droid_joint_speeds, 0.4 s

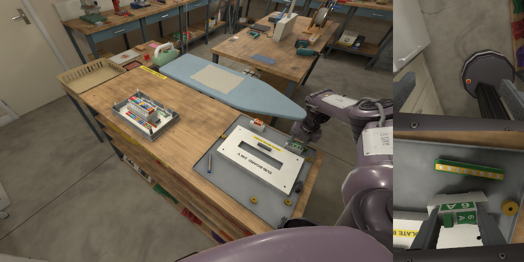R joints 73 62 -115 37 -57 25 -56, 420 -659 921, 0 0 -100, -76 -65 0, 44. L joints 4 128 -7 117 -69 32 132, 367 430 1221, 0 0 -100, 22 -98 0, 110. Torso joints 884. Base. Head -21 49. Camera 128 -29 1592, 62 -23 -75, -35 -94 0

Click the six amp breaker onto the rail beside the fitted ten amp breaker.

[0.46, 0.28, 0.02, 0.35, -0.38, -0.27, -0.13, 0.69, 0.01, 0.00, -0.01, 0.00, 0.00, 0.00, 0.00, 0.00, 0.000, 0.000, 0.000, 0.000, 0.00, 0.00]
